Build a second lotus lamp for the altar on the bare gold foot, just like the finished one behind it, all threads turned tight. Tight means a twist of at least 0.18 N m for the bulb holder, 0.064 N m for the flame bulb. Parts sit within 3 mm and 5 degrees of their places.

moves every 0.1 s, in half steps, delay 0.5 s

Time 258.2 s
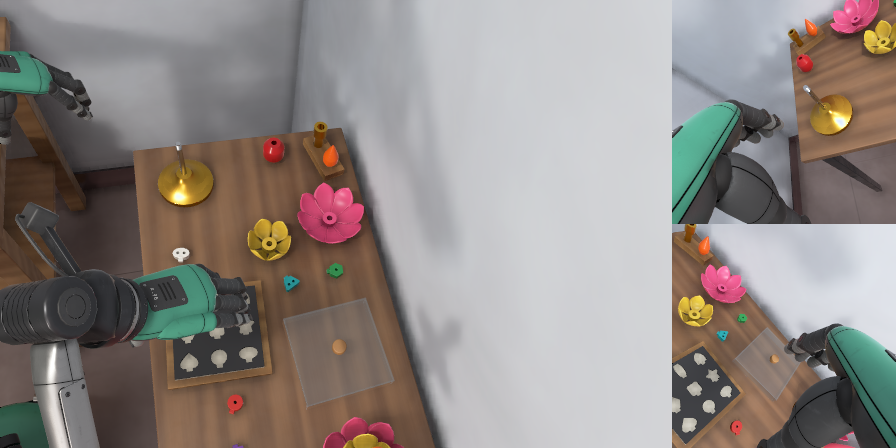C561 R483663302500600500586501551096t515488623i521606624m504606625r487607622l472604602e476654215 L420678380500600500415500448096t515512623i521394624m504394625r487393622l472396602e323667364

hold
B502502499
B508506495
B515513490
B522519486
B528524482
B534527479
B536530477
R502500500 B537530477
L500500500 B536530477
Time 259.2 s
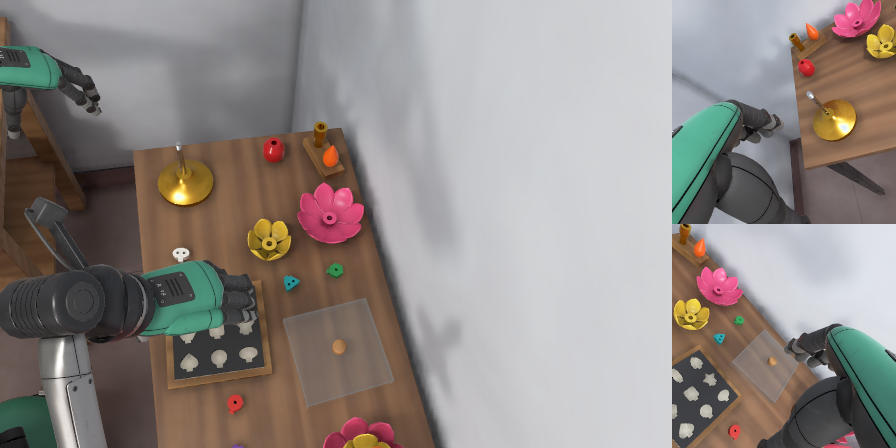C561 R487663305500600500587500549096t515488623i521606624m504606625r487607622l472604602e478654219 L426677384500600500413500450096t515512623i521394624m504394625r487393622l472396602e329667372

B534528478
B530525481
B525520485
B518515489
B509508493
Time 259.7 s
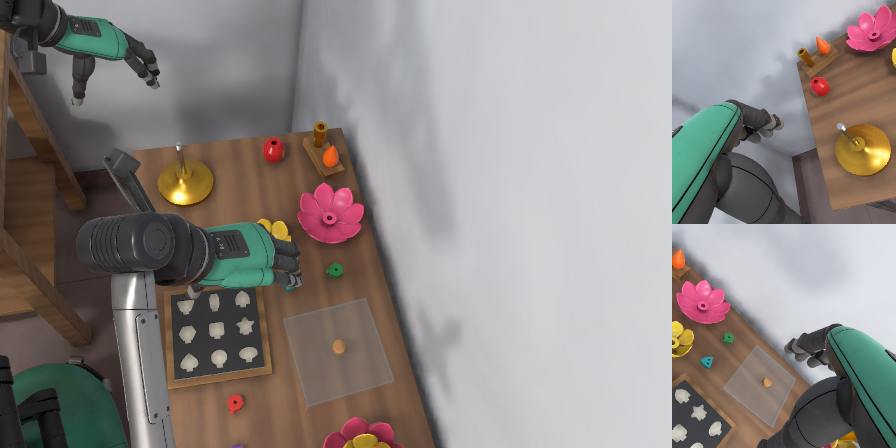C561 R501663318500600499591501542096t515488623i521606624m504606625r487607622l472604602e484654232 L446678402500600499410500457096t515512623i521394624m504394625r487393622l472396602e348667397

hold
hold
hold
hold
hold
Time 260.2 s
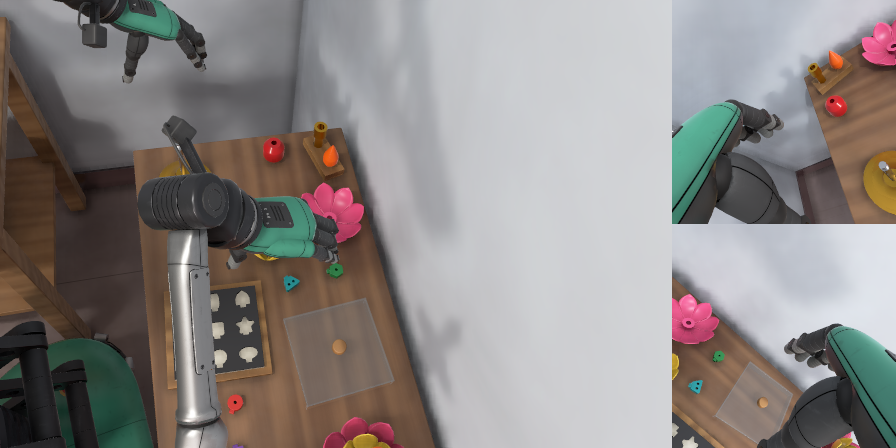C561 R510663325499600499593501537096t515488623i521606624m504606625r487607622l472604602e489654240 L460678412500600499407499462096t515512623i521394624m504394625r487393622l472396602e361667411

hold
hold
hold
hold
Li501500500r500508501l500501501
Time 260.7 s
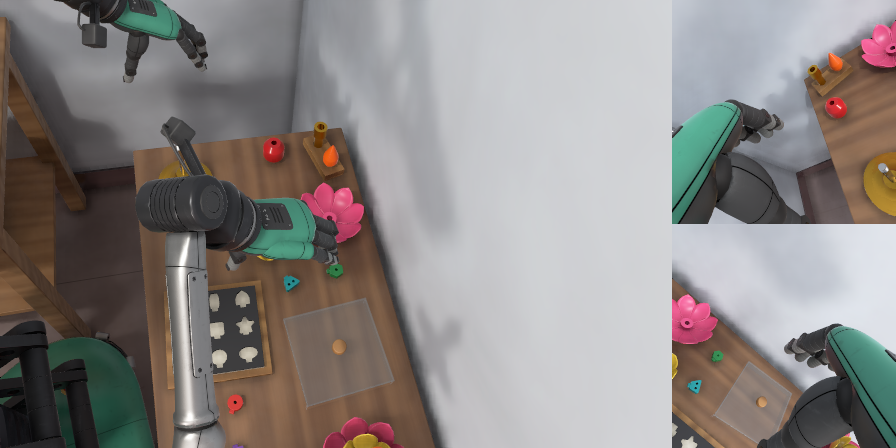C561 R509663325500600499593501537096t515488623i521606624m504606625r487607622l472604602e488654240 L460678412500600499407500462096t515512623i521394624m504394625r487393622l472396602e361667411

Li502500500m501500500r500538496l502520507
Lm502500500r502563471l505552498
Li502500500r502553450l507562471
Lr502526452l505541452
Lr501504473
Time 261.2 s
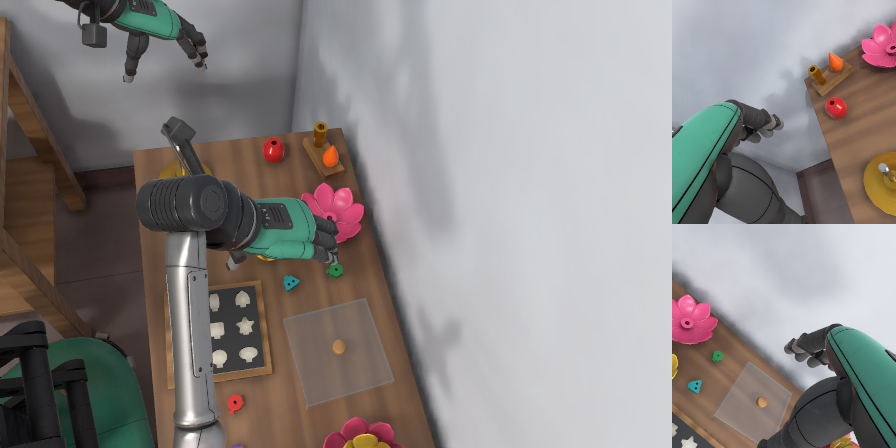C561 R509663324500600500593501537096t515488623i521606624m504606625r487607622l472604602e488654240 L460678411500600500407500462096t515512623i521394624m504394625r487395622l472396602e361667411

Ll500500483
hold
Lr500500499l501500498
Ri501500500r500492501l500499501
Ri502500500m501500500r500462496l502480507 Ll500499499
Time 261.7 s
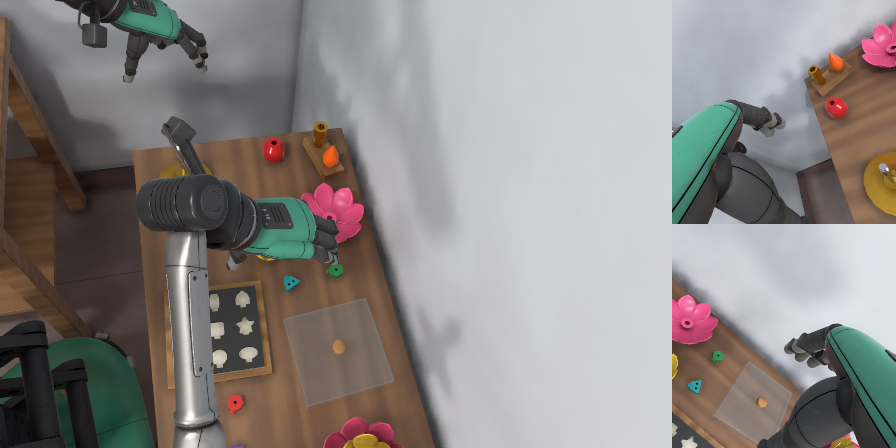C561 R509663324500600500593501537096t515488623i521606624m504606625r487607622l472604602e488654240 L460678411500600500407500462096t515512623i524395624m506394625r490460569l478462565e361667411

Rm502500500r502437471l505448498
Ri502500500m502500500r502447450l507438471
Rr502474452l505459452
Rr501496473l502487464
Rl500500483
hold
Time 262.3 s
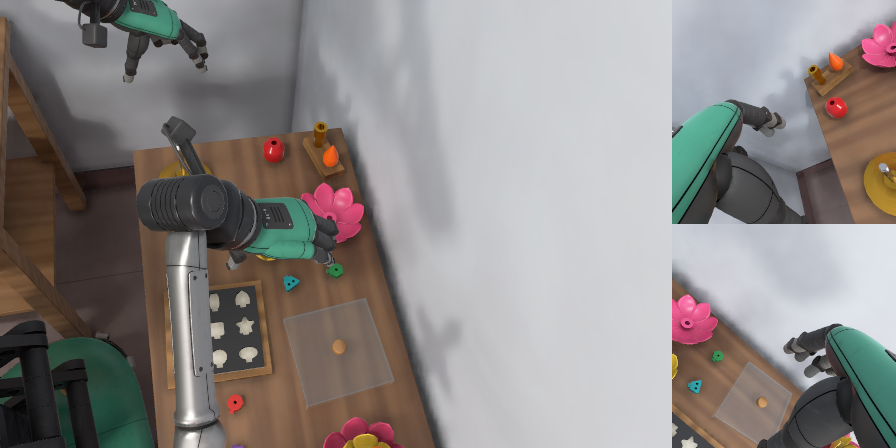C561 R509663325500600500593501537096t515488623i523605624m505606625r487566616l474580609e488654240 L460678411500600499407500462096t515512623i524395624m506394625r490460566l478461560e361667411

Rr500500499l500501497 L512508500t500495501i500509501m500506500
Rr500500499l501500498 L534522502500498500500t500489501i500514501m500511500
Rl501500499 L559538501500494500500t500488501i500514500m500512500
L579552501500494500500t500487500i500511500m500512500
L591560501500494498500t500488500i500511500m500512500
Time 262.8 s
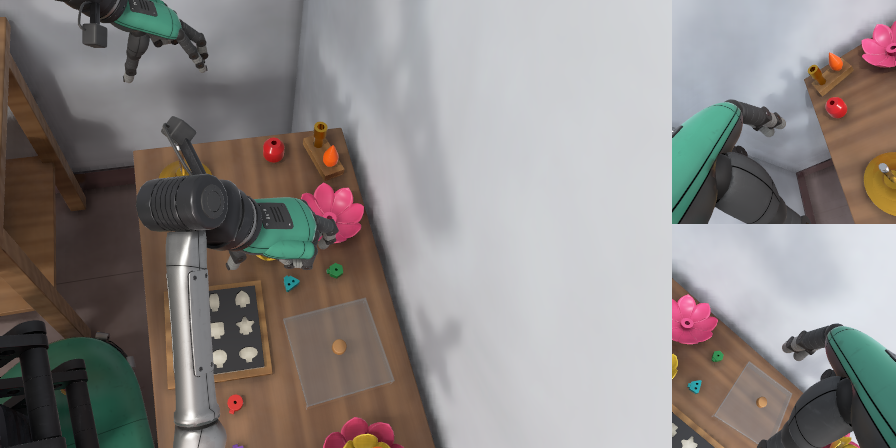C561 R509663324500600500593501537096t515488623i524605624m506606625r490540567l478538562e488654240 L460678411500600499407500462096t515512623i524395624m506394625r490460566l478461560e361667411

L593562501500492498500t500488500i500506500m500512500
L593562501502492498500t500494500i500505500m500505500
L593562501502492498500t500501500i500501500
L591562501502492498500t500491499i499506499m500504499r500500499l501500499
L587564500500492498500t500499500i500501500m500502500l501500500
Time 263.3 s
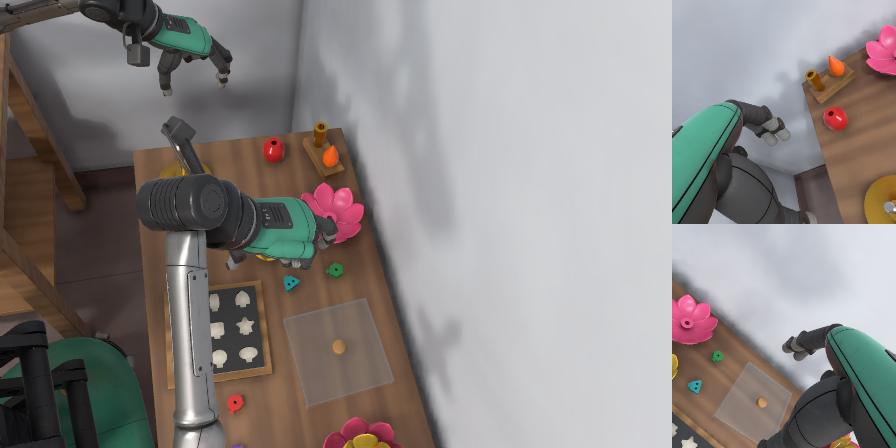C561 R509663325500600499593501537096t515488623i524605624m506606625r490540566l479539560e488654240 L475689412499600499409499459067t515495624i524415625m506411625r490460566l478461560e378678410

L569562501t500491500i500504500m500505500l500500499
L538554502t500502500i500498500m501500500l500500501
L514538502503498496500t500502500i500498500
L502518500m500498500r500500501
L500504500
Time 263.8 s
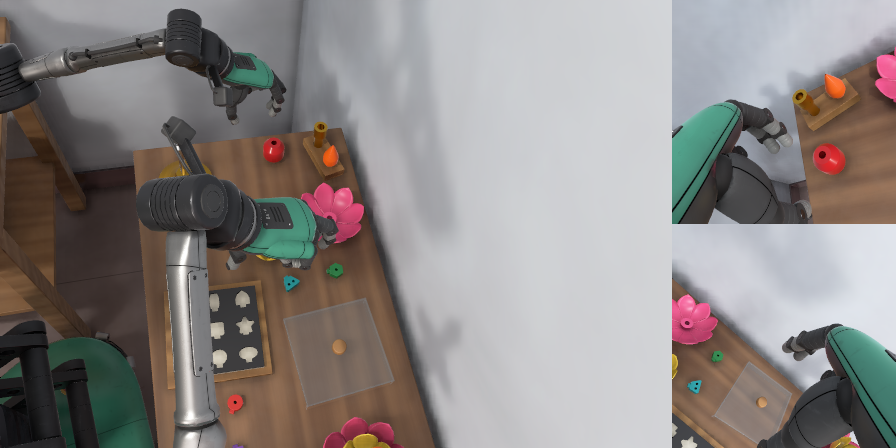C561 R509663324500600499593500537096t515488623i524605624m506606625r490540566l479539560e488654240 L499705412499600499412498452049t515485624i523422625m506419625r490460566l479461559e398686402

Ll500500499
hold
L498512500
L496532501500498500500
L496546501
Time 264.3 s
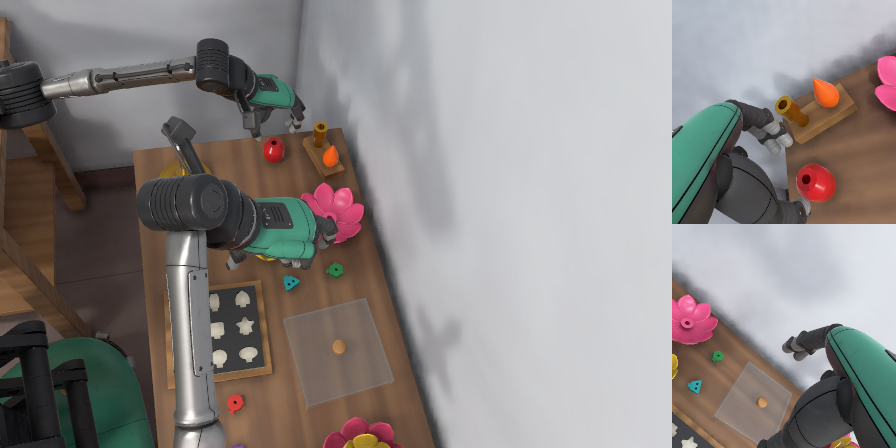C561 R509663325500600499593500537096t515488623i524605624m506606625r490540566l479539560e488654240 L505714412500600500413500451052t515487624i524419625m506419625r490460566l479461560e401688400

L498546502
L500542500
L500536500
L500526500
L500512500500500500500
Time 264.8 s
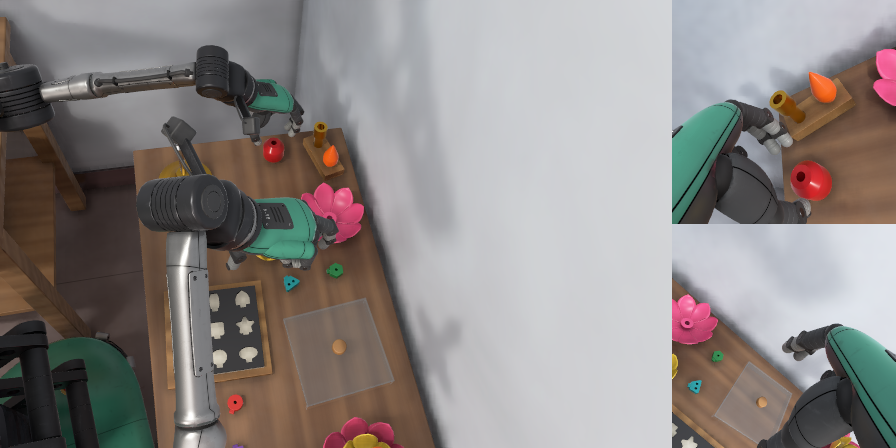C561 R509663324500600500593501537096t515488623i524605624m506606625r490540566l479539560e488654240 L504720413500600500413500451053t515487624i524419625m506419625r490460566l478461559e400690399

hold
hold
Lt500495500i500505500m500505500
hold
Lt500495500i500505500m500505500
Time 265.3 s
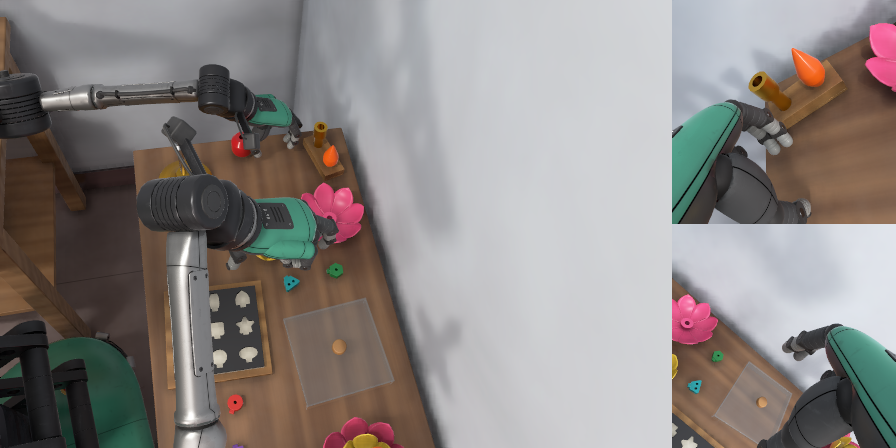C561 R509663325500600500593501537096t515488623i524605624m506606625r490540566l479539560e488654240 L504728413500600500413500451053t515487624i524419625m506419625r490460566l478461559e399693398

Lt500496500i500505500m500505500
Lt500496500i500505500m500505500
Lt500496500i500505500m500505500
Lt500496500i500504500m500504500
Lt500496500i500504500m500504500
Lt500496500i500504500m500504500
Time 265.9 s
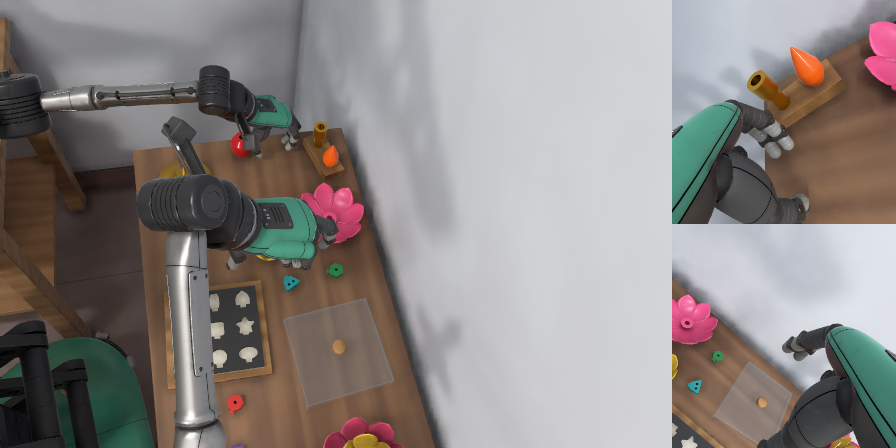C561 R509663325500600500593501537096t515488623i524605624m506606625r490540566l479539560e488654240 L504728413500600500413500451043t515482624i524425625m506424625r490460566l478461559e399693398

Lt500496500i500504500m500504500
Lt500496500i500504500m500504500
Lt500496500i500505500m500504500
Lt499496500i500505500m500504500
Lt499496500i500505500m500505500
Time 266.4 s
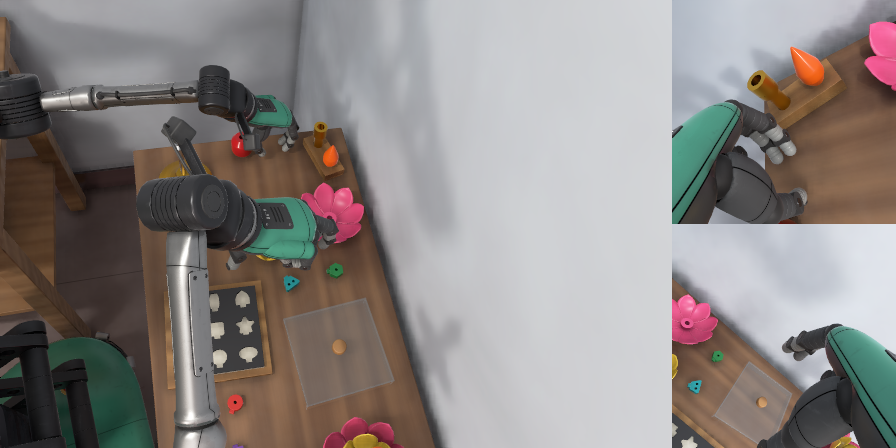C561 R509663324500600500593501537096t515488623i524605624m506606625r490540566l479539560e488654240 L504728413500600500413500451030t515476624i524432625m506432625r490460566l478461559e399693398

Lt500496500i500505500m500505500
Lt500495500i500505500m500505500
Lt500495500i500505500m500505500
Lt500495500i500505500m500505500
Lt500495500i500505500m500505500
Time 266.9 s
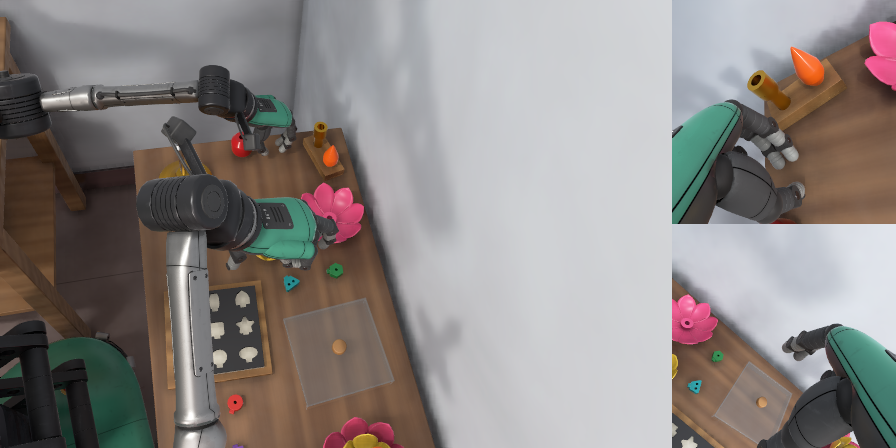C561 R509663324500600500593501537096t515488623i524605624m506606625r490540566l479539560e488654240 L504728413500600500413500451017t515471624i524439625m506438625r490460566l478461559e399693398

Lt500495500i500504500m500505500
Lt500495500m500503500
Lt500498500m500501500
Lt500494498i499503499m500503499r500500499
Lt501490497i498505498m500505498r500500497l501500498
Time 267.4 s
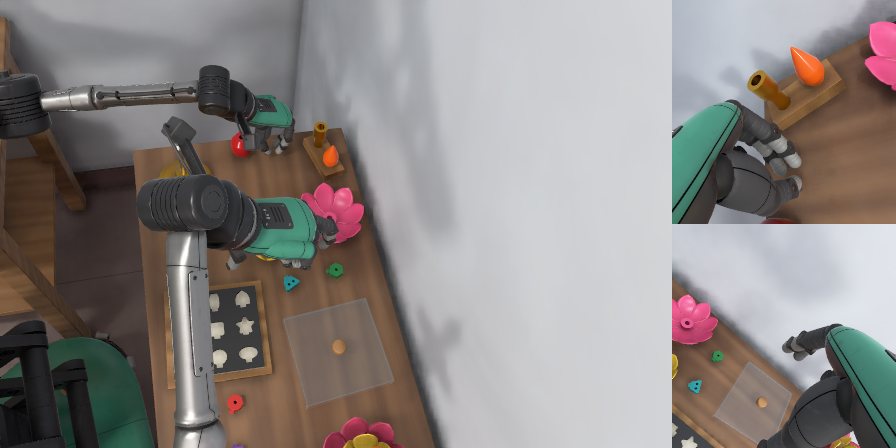C561 R509663324500600500593501537096t515488623i524605624m506606625r490540566l479539560e488654240 L504728413500600500413500451002t515464624i524446626m506446625r490460566l478461559e399693398

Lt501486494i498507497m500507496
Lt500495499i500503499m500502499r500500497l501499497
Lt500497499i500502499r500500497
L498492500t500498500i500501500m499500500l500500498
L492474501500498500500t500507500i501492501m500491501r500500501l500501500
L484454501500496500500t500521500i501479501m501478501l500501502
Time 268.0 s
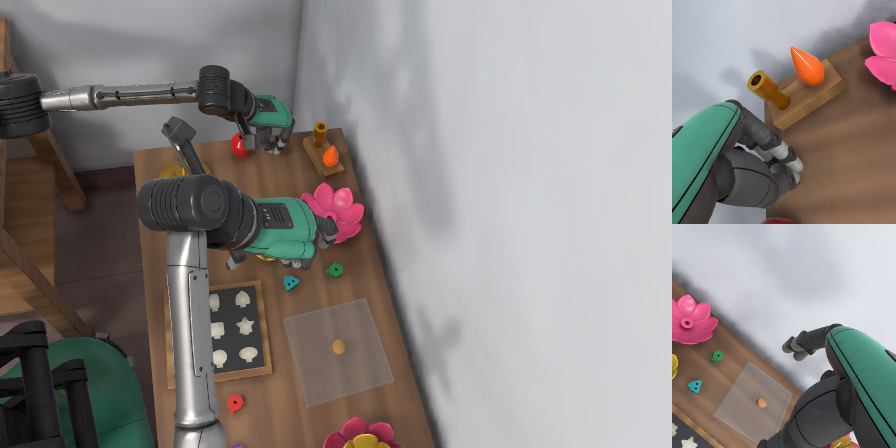C561 R509663324500600500593501537096t515488623i524605624m506606625r490540566l479539560e488654240 L504728413500600500413500451000t515458624i523450625m506450625r490460565l479461558e399693398

L475432502500494500500t500526500i500471500m500475500r500500502l500501503
L465426504500494500500t500522500i500479499m500479499r500500502l500500502
L448446506500494500500i499488499m499488499r500500502l500500502e461478526
L438474508500494502500r500500502
L448500506m500498500
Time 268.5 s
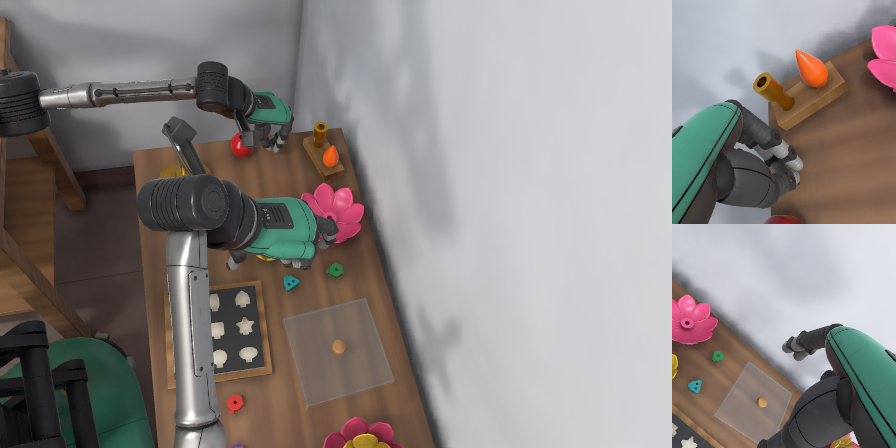C561 R509663325500600499593501537096t515488623i524605624m506606625r490540566l479539560e488654240 L503723413500600500414500449008t515465625i525442626m507441626r490460563l479461556e398692399

L467512503
L486512500
hold
hold
hold
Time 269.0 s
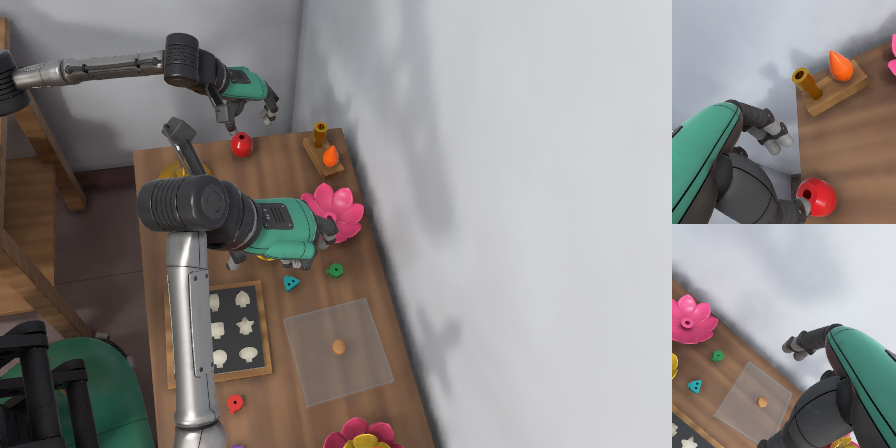C561 R509663325500600500593501537096t515488623i524605624m506606625r490540566l479539560e488654240 L490712414500600500416500445052t515487625i524420626m506419625r490460566l478461559e388687404

L498522502
L498544502
L500550502
L500544500
L500538498
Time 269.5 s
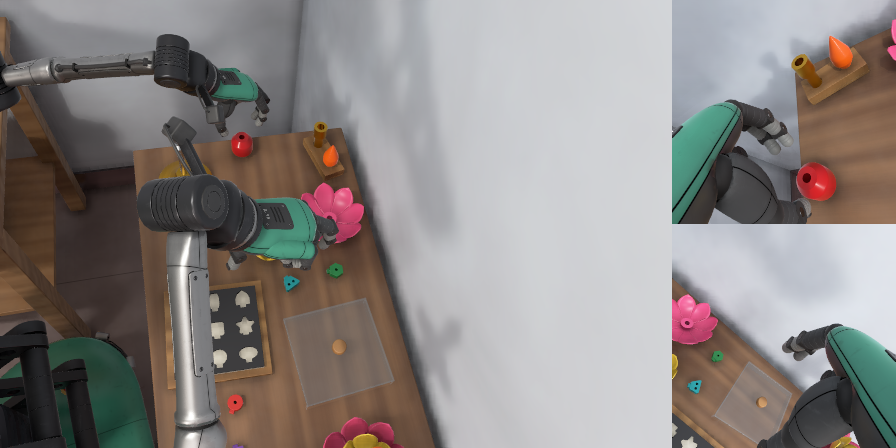C561 R509663324500600500593501537096t515488623i524605624m506606625r490540566l479539560e488654240 L489714414500600500416500445053t515487625i524419626m506419625r490460566l478461559e386688405

L500532498
L500520500
hold
hold
Lt500496500i500503500m500503500
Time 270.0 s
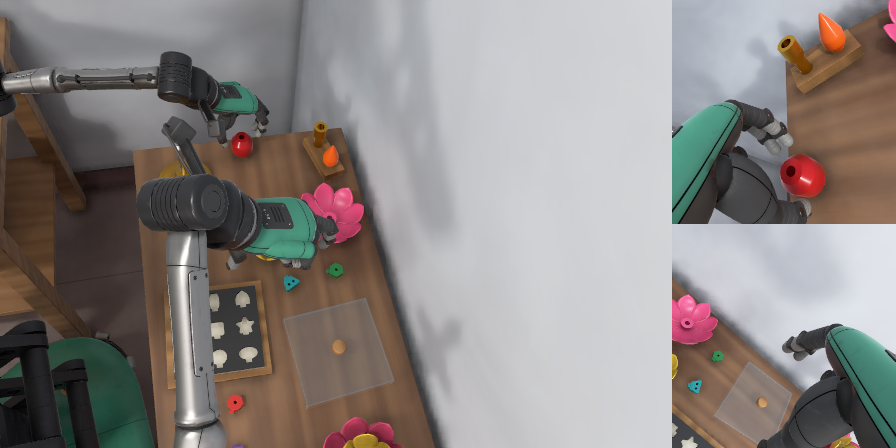C561 R509663325500600500593501537096t515488623i524605624m506606625r490540566l479539560e488654240 L488725415499600500416499445053t515487625i524419626m506419625r490460566l478461559e384691403

Lt500494500i500505500m500505500
Li500505500m500505500
Lt500495500i500506500m500505500
Lt500496500i500506500m500505500
Lt500496500i500506500m500505500
Lt500499500i500501500m500505500
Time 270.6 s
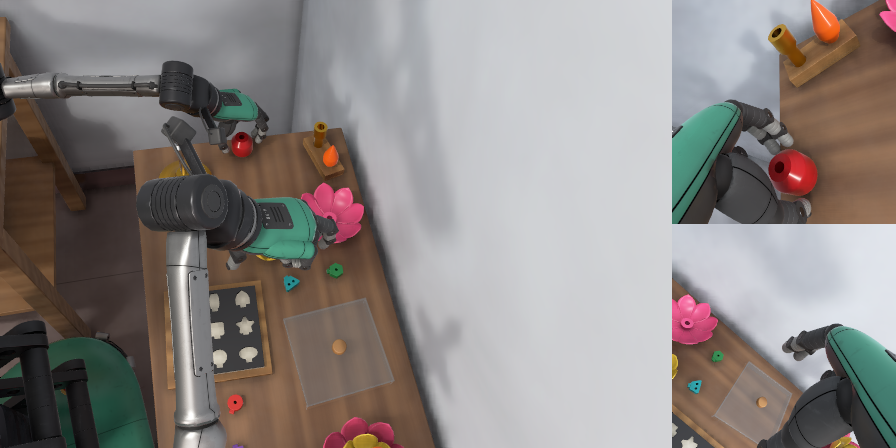C561 R509663325500600500593501537096t515488623i524605624m506606625r490540566l479539560e488654240 L488728415499600500416500445049t515485625i524421626m506421625r490460566l478461559e383692403

Li499502500m500501500
Lt500493499i499504499m500502499r500500499
Lt501488498i499507499m500503499r500500497l501500497
hold
Lt501488498m500505499r500500497
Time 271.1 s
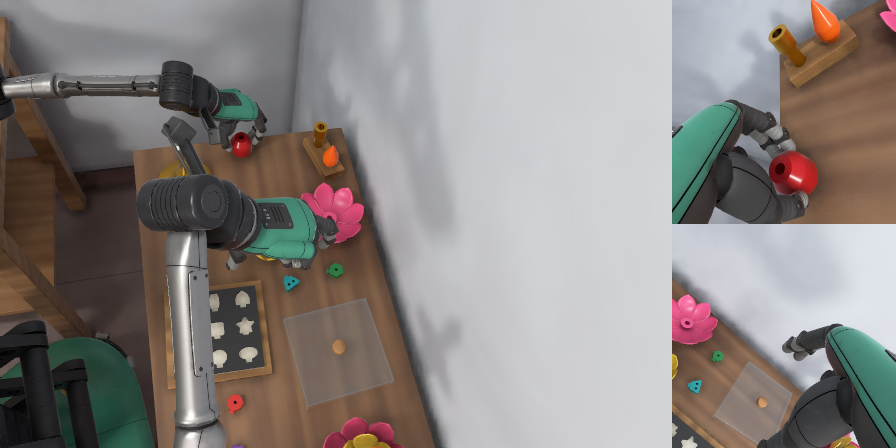C561 R509663324500600500593501537096t515488623i524605624m506606625r490540566l479539560e488654240 L488728415499600500416500445037t515480625i524428626m506429625r490460566l478461559e383692403

Li499507499r500500497l501499497
hold
Li499507498r500500497
L498496498r500500497l500500498
L498476498
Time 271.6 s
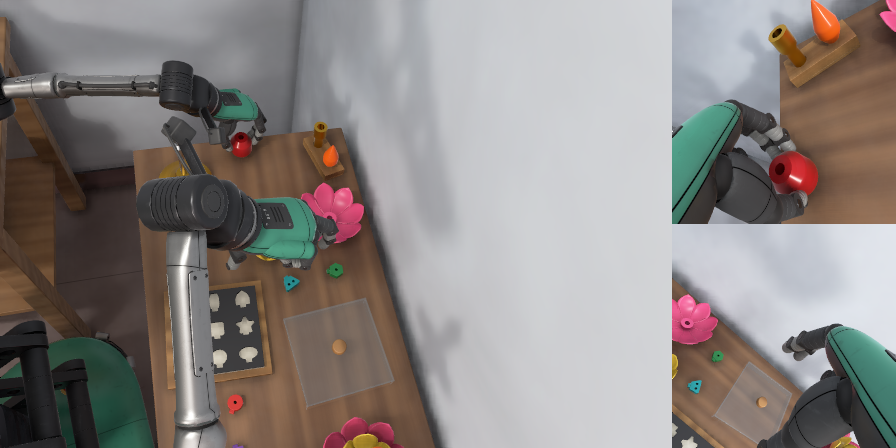C561 R509663324500600500593501537096t515488623i524605624m506606625r490540566l479539560e488654240 L488728415499600500416500445035t515479625i524429626m506429625r490460563l479461557e383692403

L496454497
L489430492r500499498l500499498
L482416485
L479404482t501487498
L477402480t501486497i499508499m500506498r499498499l500499499
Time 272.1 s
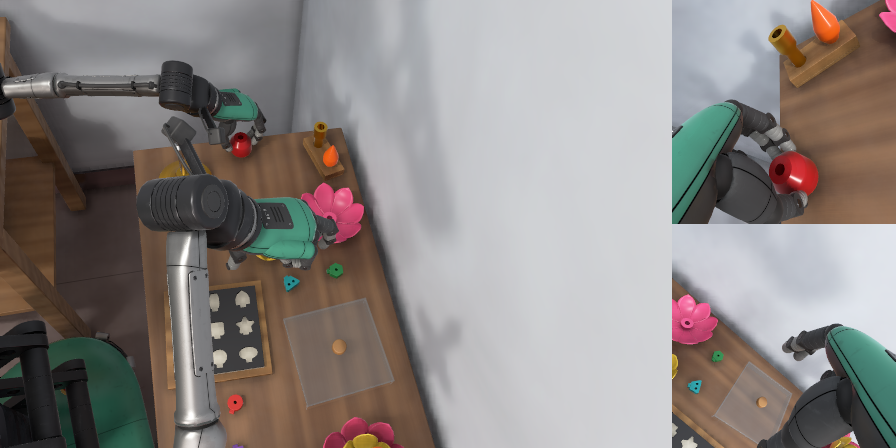C561 R509663325500600499593501537096t515488623i524605624m506606625r490540566l479539560e488654240 L488726415499600500416500445035t515479625i524429625m506429625r491460559l479460553e384691403

L475400480t501484497e508466513
L471402477i499509498
L459416465r500499500
L445436453
L432462444
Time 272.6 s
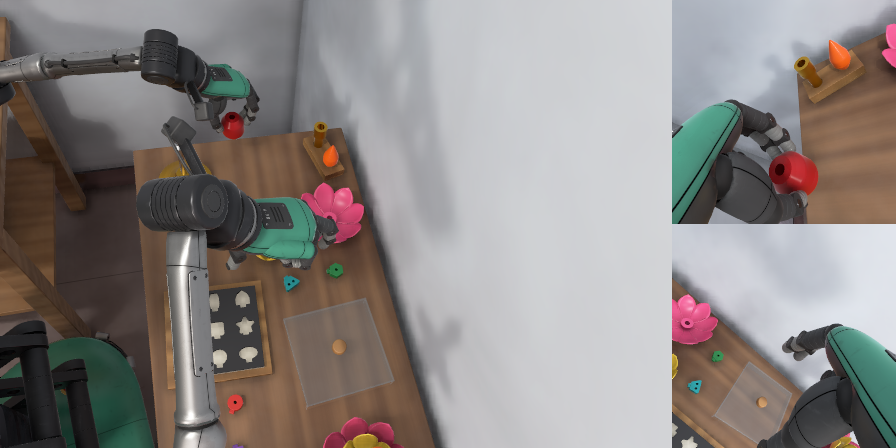C561 R509663325500600500593501537096t515488623i524605624m506606625r490540566l479539560e488654240 L484704411500600500416500445035t515479625i524429626m506429625r490459556l479459551e384685406

L431486440
L443504452
L463510468
L483508483
L495504495
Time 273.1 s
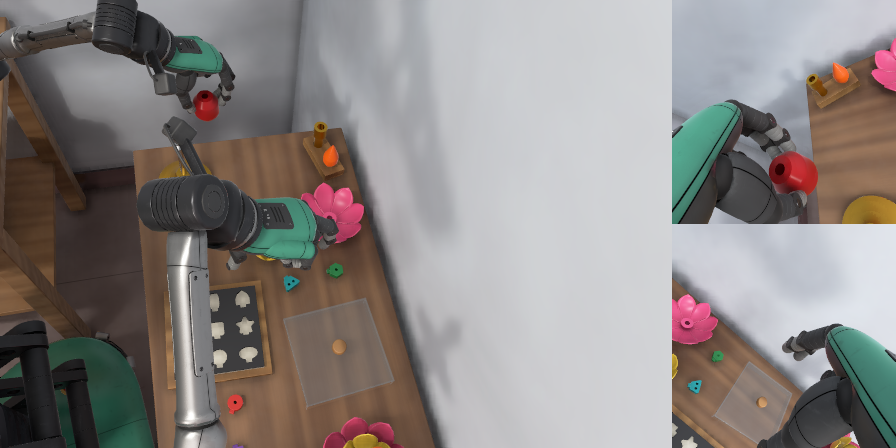C561 R509663324500600499593501537096t515488623i524605624m506606625r490540566l479539560e488654240 L472685401500600500416500445034t514479625i524430626m506429625r490457556l478458551e381679409

hold
Lt503484496
L498502500
L500512500502500500500
L502524500504500499500
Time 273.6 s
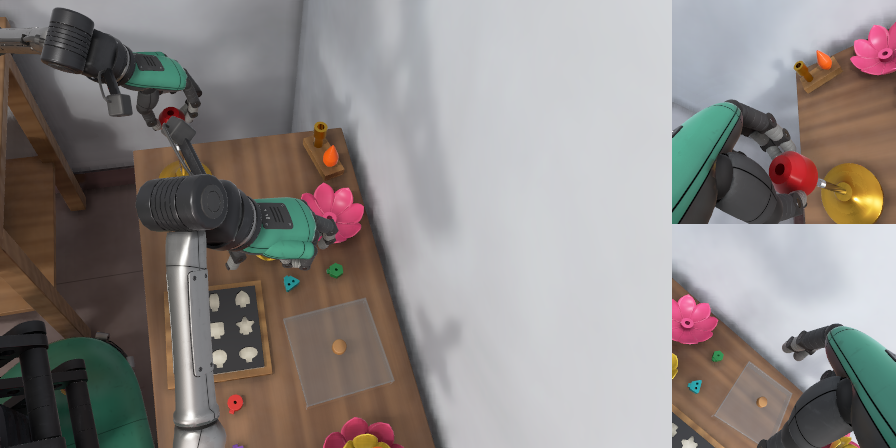C561 R509663324500600500593501537096t515488623i524605624m506606625r490540566l479539560e488654240 L464686393500600500416500445034t514479625i524430626m506429625r490457556l478458551e374678410

L502530500
L500526500
L498520500
L500514500
L500512500
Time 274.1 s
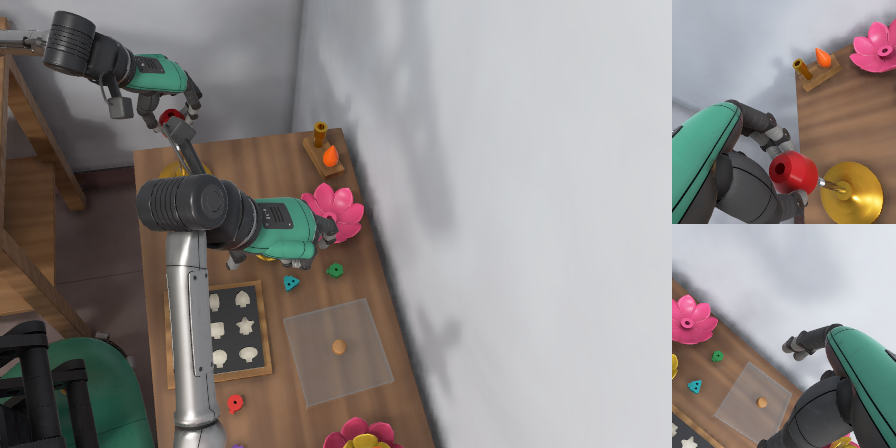C561 R509663324500600500593501537096t515488623i524605624m506606625r490540566l479539560e488654240 L464689393500600501416500445034t516479624i524429626m506429625r490457556l478458551e372678410

L500510500500500502500
L504510503497500506500
L508510503494500509500
L506510503t501485497m499507498
L502512500
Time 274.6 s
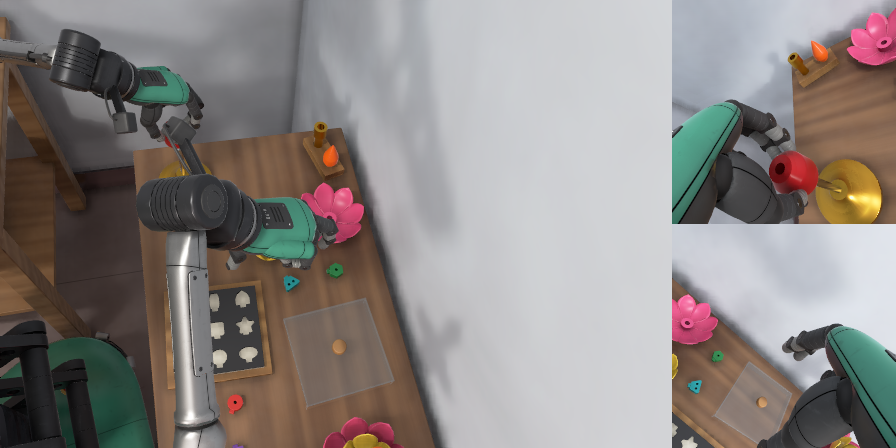C561 R509663324500600500593501537096t515488623i524605624m506606625r490540566l479539560e488654240 L464694394500600502416501445034t516479624i524429626m506429625r490457556l478458551e370679409

L500512502
L500512500500500500500
L500508500
L502504500
hold
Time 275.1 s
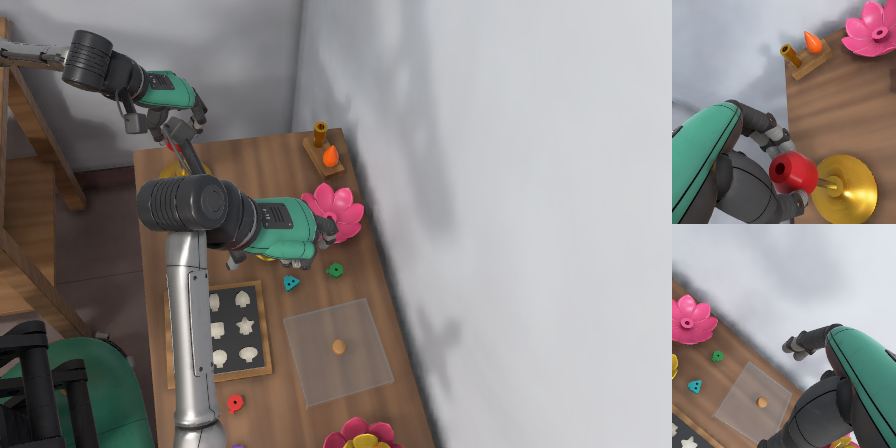C561 R509663324500600500593501537096t515488623i524605624m506606625r490540566l479539560e488654240 L464697394495600499416495445034t515479624i524430626m506430625r490457556l478458551e372680409

hold
L498514500503500494500
L494530497506500491500
L494544497505500493500e465490500
L498552498e476496498
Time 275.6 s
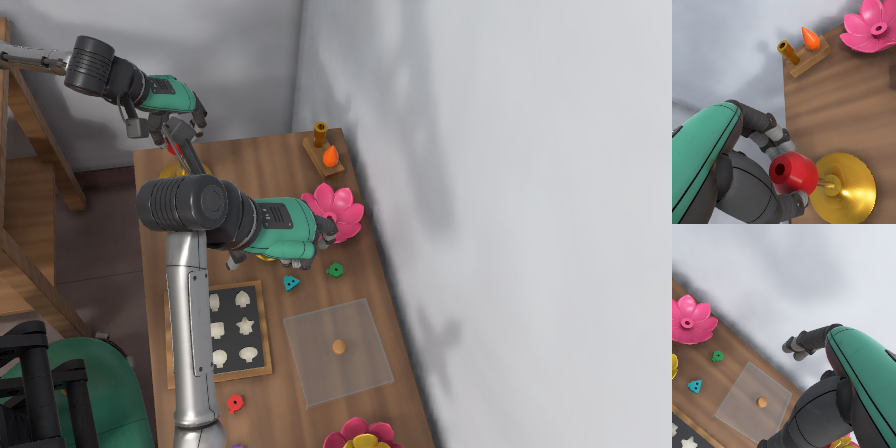C561 R509663324500600500593501537096t515488623i524605624m506606625r490540566l479539560e488654240 L464699394495600499416495445034t515479624i524430625m505431625r490457556l478458551e371680409

L500556498e484504497
L500554498
L500542500t500484496m501505498
L500526500t500488498i500506499m501504499
L498514500t500496500i500502500m500501500
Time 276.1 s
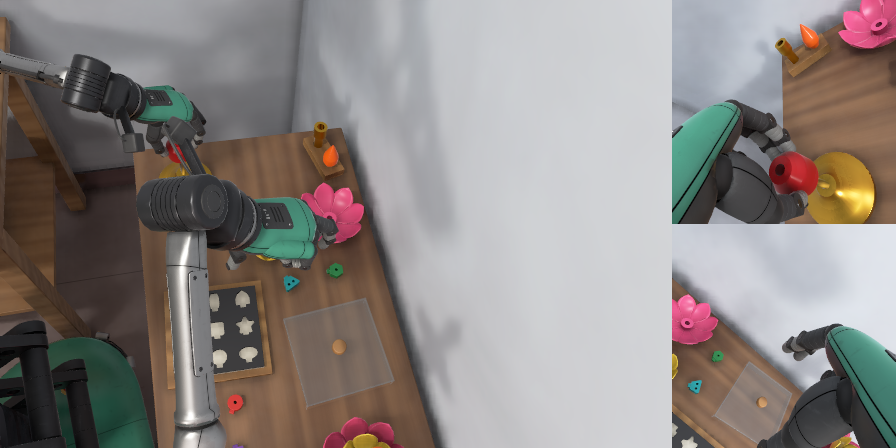C561 R509663325500600500593501537096t515488623i524605624m506606625r490540566l479539560e488654240 L464708394500600502416501445034t515479624i524430625m505431625r490457556l478458551e365679409

Lt501501500i500499500m499500500
Lt501501500i499499500m499499500
Lt501502500i499498500m500498500
Lt500502500i500498500m500498500
Lt500505500i500494500m500494500r500501501l500501501
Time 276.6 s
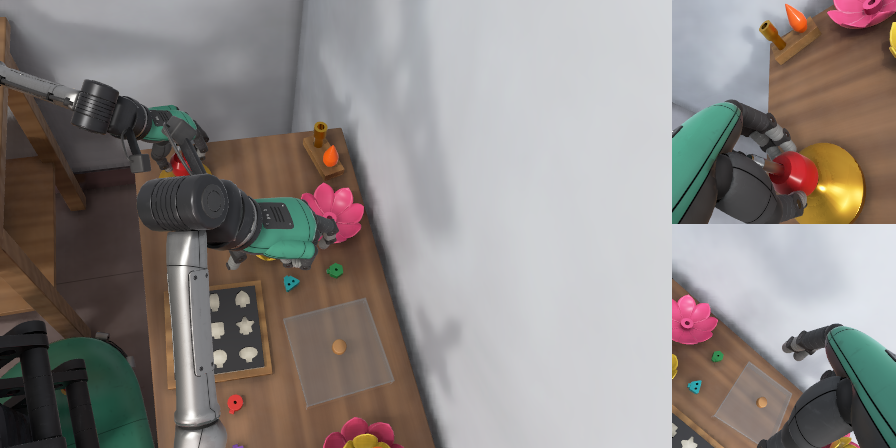C561 R509663325500600500593501537096t515488623i524605624m506606625r490540566l479539560e489654240 L464718394500600502416501445035t514480624i524430626m506430625r490457556l478458551e363681408

Lt500505500i500493500m500493500r500501504
Lt500503500m501494500l500501504
Lr500501507l500501504
Ll501501506
Lr500501505
L500494500r500500502l501501504
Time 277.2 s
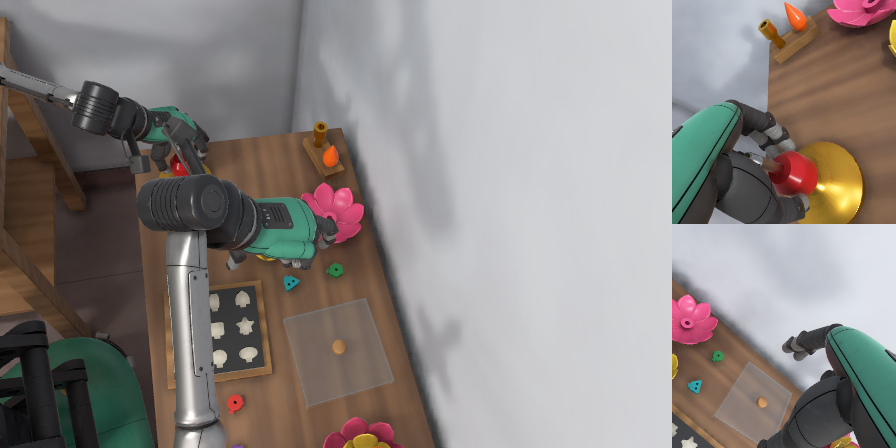C561 R509663325500600499593501537096t515488623i524605624m506606625r490540566l479539560e489654240 L464718394499600502416501445045t515484625i524424626m505425625r490458557l478459551e363681408

L500472500r500500501l500500502
L500448500
L500426500
L502416498
L515422494
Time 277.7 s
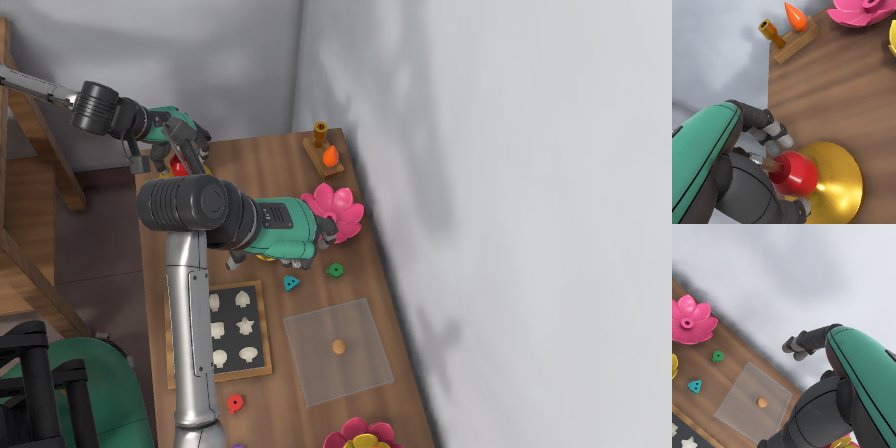C561 R509663325500600500593501537096t515488623i524605624m506606625r490540566l479539560e489654240 L464718394499600502416501445051t515486625i524420626m506420625r490460565l479461558e363681408

L534440493t500497500i500503500m500503500
L563476486t500495500i500505500m500505500
L588508480498498500500t500495500i500505500m500505500
L601526476t500495500i500505500m500505500
L603530474t500499500i500502500m500501500
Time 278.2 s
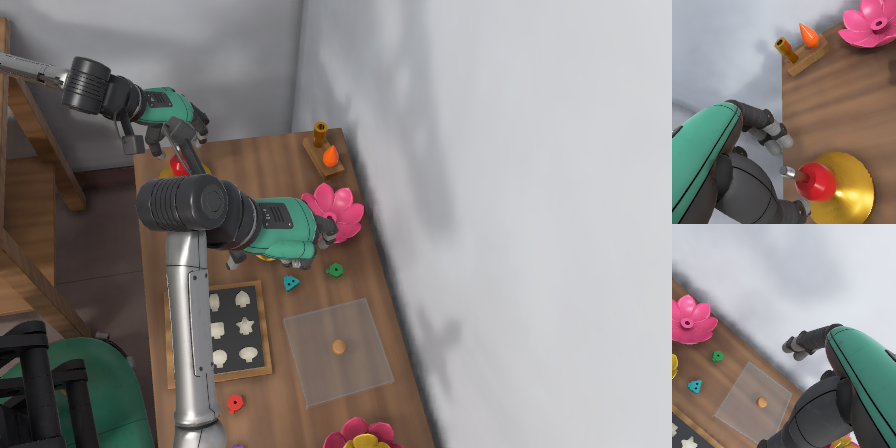C561 R509663324500600500593500537096t515488623i524605624m506606625r490540566l479539560e489654240 L464701393500600502416501445051t515486625i524420626m506420625r490459566l478461559e370680409

L603530474t500495499i500504499m500503499
L603528474t500498500i500501500m500501500
L601528476500500498500t500497500i500503500m500502500
L601530476t500492499i500504499m500504499r500500498l500500498
L603530476t500501500i500499500m500500501r500500501l501500500
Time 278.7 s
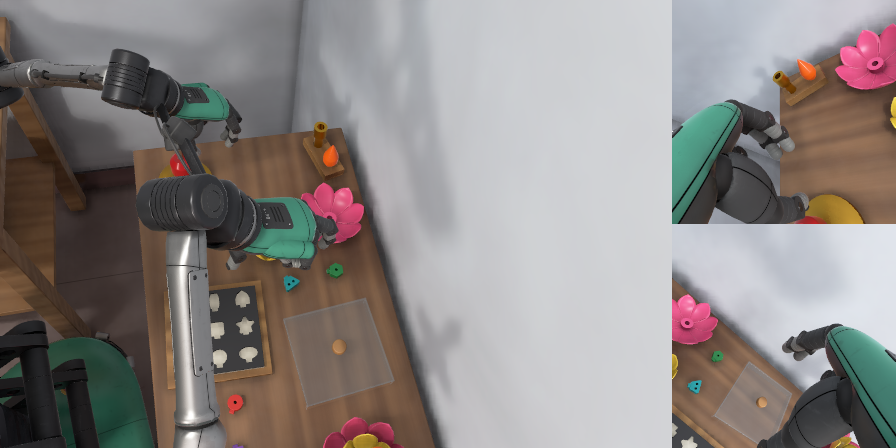C561 R509663325500600499593501537096t515488623i524605624m506606625r490540566l479539560e489654240 L484700389499600501417499445039t515481625i523427626m506427625r490459566l478461559e395688402

L603530476499500496500t500502500i500498500m500499500
L599532478l500500501
L588536480
L561540486
L529540495
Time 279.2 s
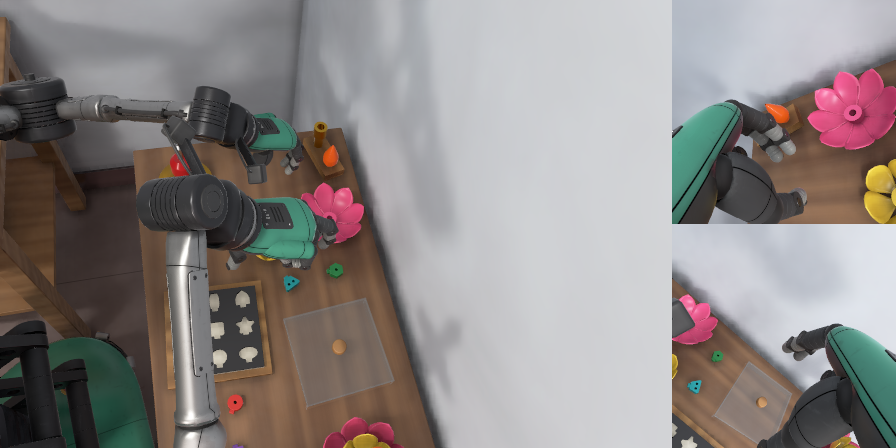C561 R509663325500600499593500537096t515488623i524605624m506606625r490540566l479539560e489654240 L511707383498600501417499445028t515474624i523431625m506430625r490459565l478461558e417688390

L508528501
hold
hold
L500500500500500500500
hold
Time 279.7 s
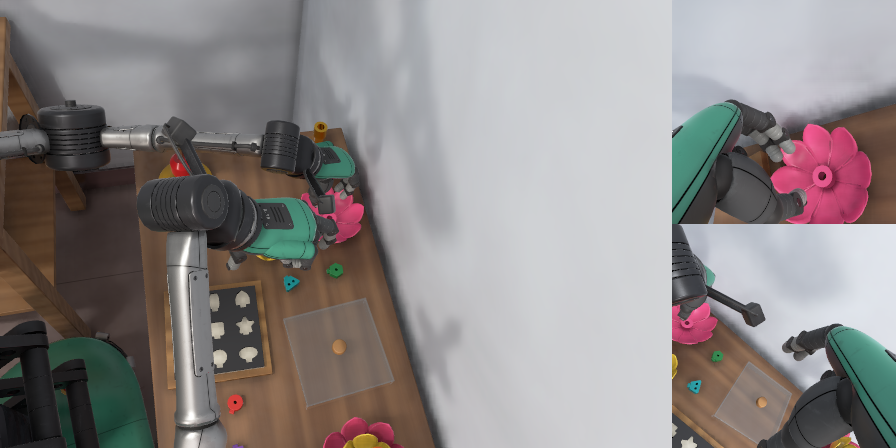C561 R509663324500600500593501537096t515488623i524605624m506606625r490540566l479539560e489654240 L533716377499600500417499445034t515478624i524428625m506428625r490459566l478461559e430685377

hold
L498520500e495502503
L498540500
L500550500
L500546498
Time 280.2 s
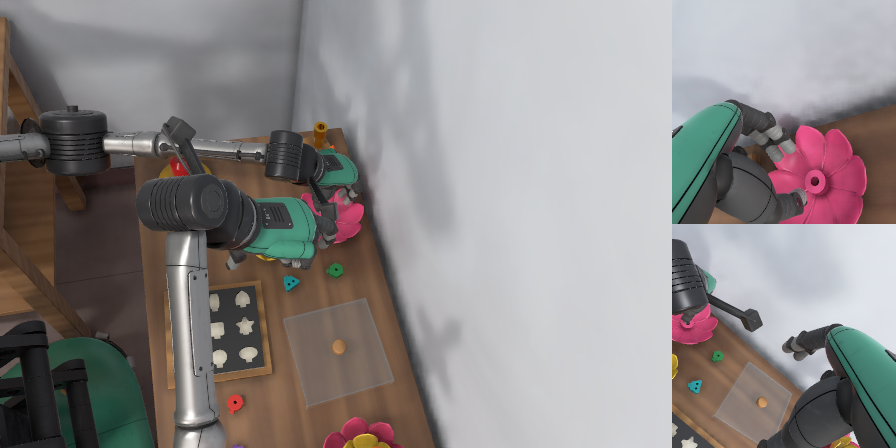C561 R509663324500600500593501537096t515488623i524605624m506606625r490540566l479539560e489654240 L533718378500600500417500445034t515478624i524428625m506428625r490459566l478461559e430686377

L500538498
L500530500
L500516500
hold
hold
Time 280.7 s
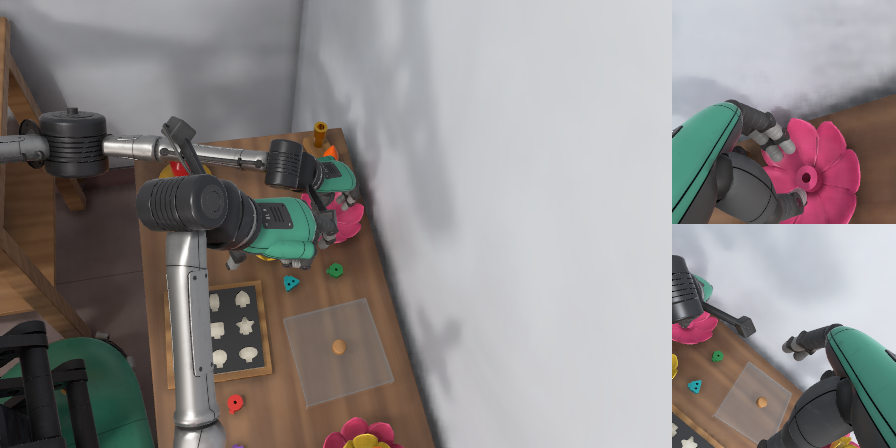C561 R509663325500600499593501537096t515488623i524605624m506606625r490540566l479539560e488654240 L533726378500600500417500445034t515478624i524428625m506428625r490459566l478461559e428688377

Lt500495500i500504500m500504500
hold
Lt500495500i500504500m500504500
Lt500496500i500504500m500504500
Lt500496500i500504500m500504500
Li500504500m500504500
